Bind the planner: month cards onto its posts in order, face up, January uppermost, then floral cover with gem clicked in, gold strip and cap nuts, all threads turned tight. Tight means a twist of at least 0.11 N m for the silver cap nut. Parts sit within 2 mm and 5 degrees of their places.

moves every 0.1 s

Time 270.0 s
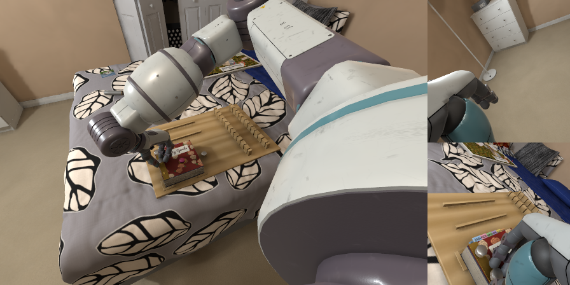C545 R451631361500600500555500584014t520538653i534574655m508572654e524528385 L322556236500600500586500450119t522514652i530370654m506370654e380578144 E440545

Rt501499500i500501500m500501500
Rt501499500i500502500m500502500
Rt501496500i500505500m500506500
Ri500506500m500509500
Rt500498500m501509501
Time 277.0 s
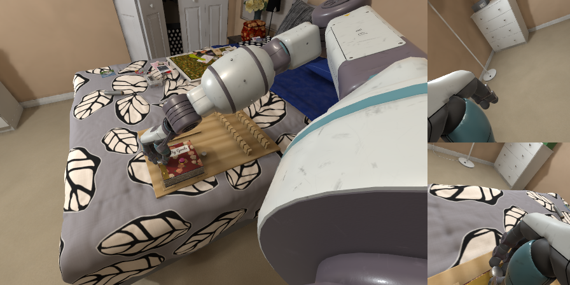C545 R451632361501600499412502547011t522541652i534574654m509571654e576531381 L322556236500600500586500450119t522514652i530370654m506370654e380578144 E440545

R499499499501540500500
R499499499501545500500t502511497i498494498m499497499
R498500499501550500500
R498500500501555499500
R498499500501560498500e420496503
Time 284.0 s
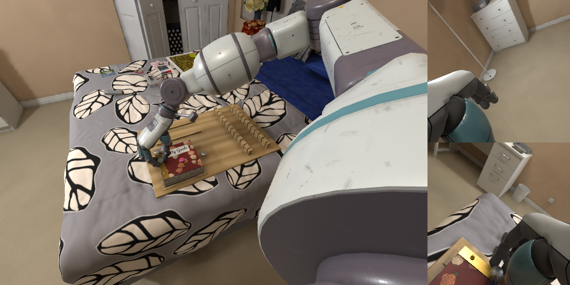C545 R451631362502600500414502450011t522542653i534575655m509572654e570528383 L322555236500600500586500450119t522514652i530370654m506370654e380577145 E440545

R501501500500528501500
R501501500501525501500
R500501500501525500500
R500500499501525500500e513509497 Le500499500
R500500500501526501500
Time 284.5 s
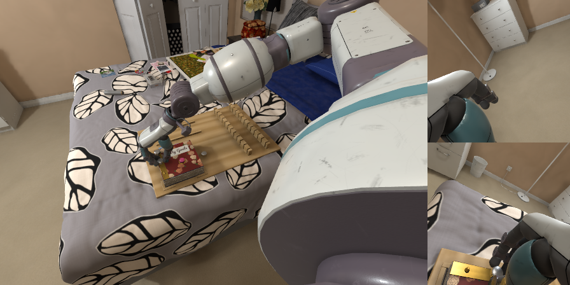C545 R451631361502600500400502492011t522542653i534575655m509572654e578530381 L322556236500600500586500450119t522514652i530370654m506370654e380577144 E440545

R500501500501527501500
R500500500501527500500
R500500500501527500500
R499500500501529500500
R499500500501533501500
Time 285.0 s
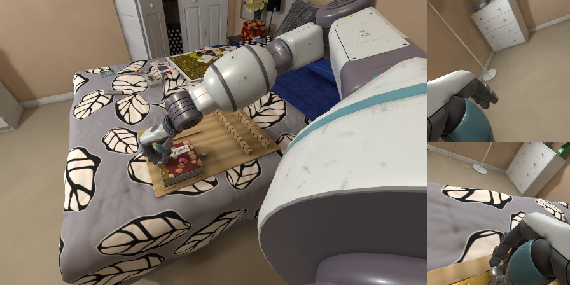C545 R451631361501600499409502541011t522542653i534575654m509571654e578532381 L322556236500600500586500450119t522514652i530370654m506370654e380577144 E440545

R499500500501537501500t501512496m500496499
R499500500501541500500e459493510
R498500500501546499500
R498500500501550499500
R498500500501555499500
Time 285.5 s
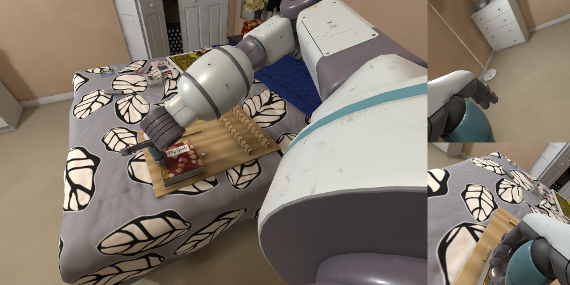C545 R451631361500600499465501594011t521540653i534574654m509571655e557527385 L322555236500600500586500450119t522514652i530370654m506370654e380577144 E440545

R498500500501560499500e421495503
R498500500502562498500
R498500500501561498500t502512497i499496499m500498499
R498500500501544498500t501505499i500499500m500499500
R499500500500522498500t501500500i500501500m500499500
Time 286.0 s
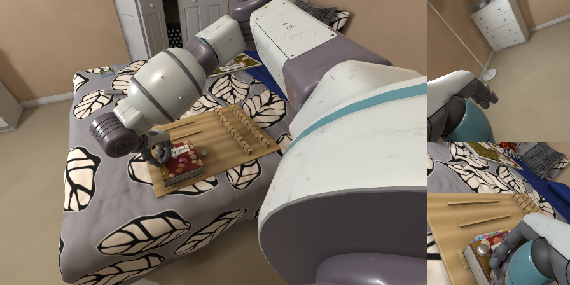C545 R451631361500600500553500585012t519540653i534574654m509572655e526528385 L322556236500600500586500450119t522514652i530370654m506370654e380577144 E440545

Rt501499500m500500499
Rt501499500i500501500m500500499
R499500500i500501500m500501500
Rt501498500i500503500m500502500
Rt501495500i500506500m500507500
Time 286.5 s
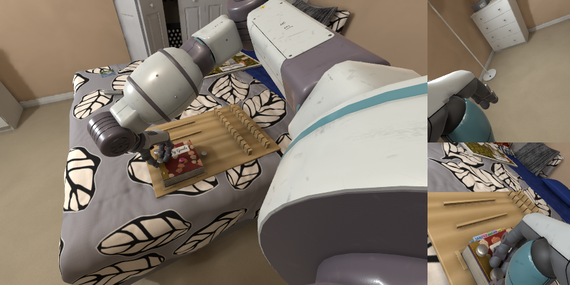C545 R451631361501600500555500583017t520537653i534576654m509574655e524528385 L322555236500600500586500450119t522514652i530370654m506370654e380577144 E440545

Rt501495499m500510499
Rt501498500
R500500500500493500500t501501500m500503500e506502501
R500500500500472500500m500499500
R501501500499453500500
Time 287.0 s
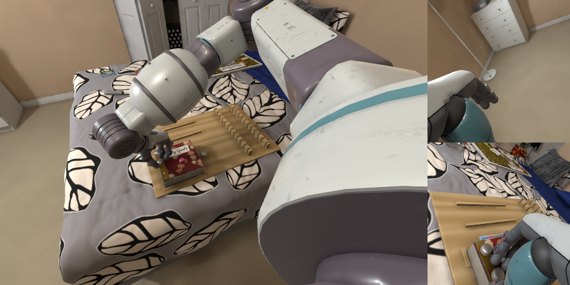C545 R450632361501600500533500594026t521535653i534581654m509582654e527528385 L322556236500600500586500450119t522514652i530370654m506370654e380577144 E440545

R502500500499443500500m500499500e555498503
R502499500499441501500
R502500501499443501500
R502500501499445501500
R502500500499449501500
